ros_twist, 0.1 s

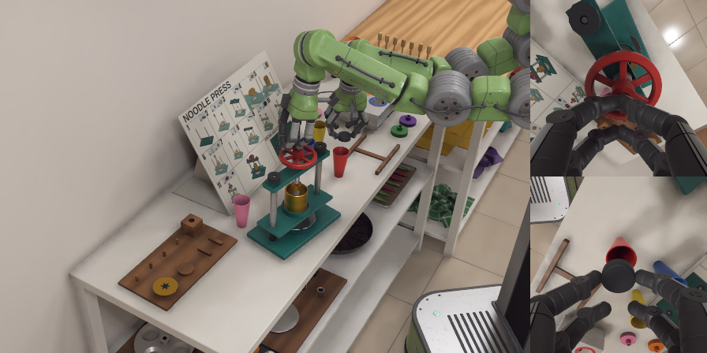R 493 -232 151, 0 -17 -99, 100 -4 0, 32, tips 19 -24 147, 18 24 147, -18 17 146, -18 -16 145. L 682 -24 266, 18 2 -98, -14 99 -1, 0, tips 19 3 146, 18 -5 144, -18 -4 145, -18 4 145. Base. Camera 955 1284 1216, -13 -78 -62, -99 15 1

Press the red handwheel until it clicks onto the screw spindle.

right_twist: {linear: {x: 0.000, y: 0.000, z: 0.000}, angular: {x: 0.00, y: 0.00, z: 0.00}}
right_gripper: {position: 0.016}
right_thumb: {thumb_x: 0.000, thumb_y: 0.000, thumb_z: 0.000}
right_index: {index_x: 0.000, index_y: 0.000, index_z: 0.000}
right_middle: {middle_x: 0.000, middle_y: 0.000, middle_z: 0.000}
right_ring: {ring_x: 0.000, ring_y: 0.000, ring_z: 0.000}
left_twist: {linear: {x: 0.004, y: 0.005, z: -0.022}, angular: {x: 0.00, y: 0.00, z: 0.00}}
left_gripper: {position: 0.000}
left_thumb: {thumb_x: -0.005, thumb_y: 0.025, thumb_z: 0.026}
left_index: {index_x: 0.000, index_y: -0.028, index_z: 0.036}
left_middle: {middle_x: 0.000, middle_y: -0.032, middle_z: 0.045}
left_ring: {ring_x: 0.000, ring_y: 0.024, ring_z: 0.045}
cmd_vel: {linear: {x: 0.000, y: 0.000}, angular: {z: 0.00}}
